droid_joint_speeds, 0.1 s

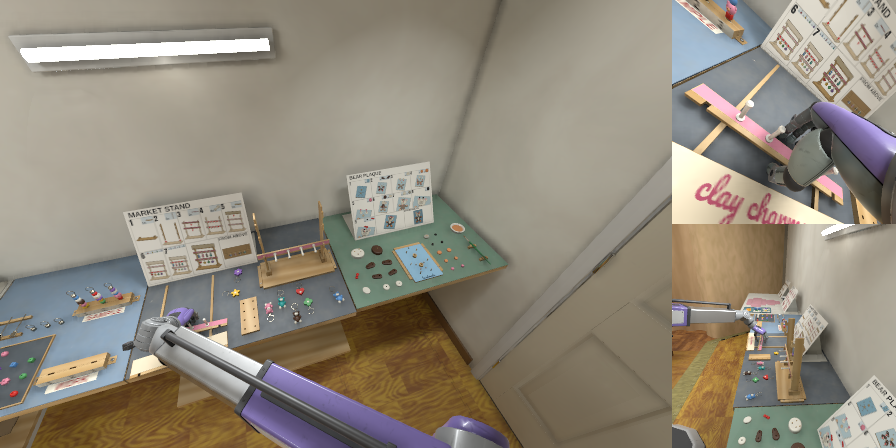R joints -66 76 253 -35 -55 64, 459 698 15, 1 1 -100, 96 28 1, 42, tips 15 20 122, 21 76 123, 4 76 123, -12 77 120, -28 78 107. Torso joints 689. Base. Camera 54 175 877, 74 2 -67, 2 -100 0

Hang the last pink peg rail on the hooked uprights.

[0.00, 0.00, 0.000, 0.00, 0.00, 0.00, 0.66, 0.000, 0.010, 0.000, 0.000, -0.013, 0.000, 0.000, -0.010, 0.000, 0.000, -0.009, 0.000, 0.000, 0.000, 0.000, 0.000, 0.000, 0.000, 0.00]
